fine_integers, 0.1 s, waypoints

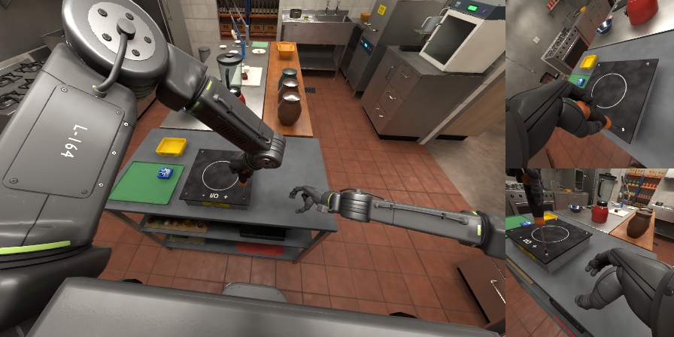R 418 -117 173, -13 51 -85, 97 25 1, 44, tips 12 11 104, 20 67 105, 5 68 105, -8 34 55, -18 33 50. L 471 71 261, 0 0 -100, -51 -86 0, 24, tips 13 -19 104, 20 -54 105, 5 -58 105, -9 -36 47, -18 -35 43. Base. Head 6 52. Camera 130 5 720, 62 6 -78, 10 -99 0
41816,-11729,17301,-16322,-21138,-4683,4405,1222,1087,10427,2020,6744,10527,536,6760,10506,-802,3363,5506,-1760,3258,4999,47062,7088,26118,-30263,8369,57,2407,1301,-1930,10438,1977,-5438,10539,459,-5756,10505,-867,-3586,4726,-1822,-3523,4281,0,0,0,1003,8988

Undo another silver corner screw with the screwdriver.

41796,-11728,17295,-16380,-21165,-4681,4430,1202,1075,10416,2018,6761,10527,489,6733,10503,-804,3368,5491,-1790,3307,4951,46729,7317,26166,-26580,16744,195,979,1317,-3892,9931,1918,-4705,10342,428,-4610,10050,-799,-3423,4765,-1762,-3433,4378,23,-1,0,1000,8989
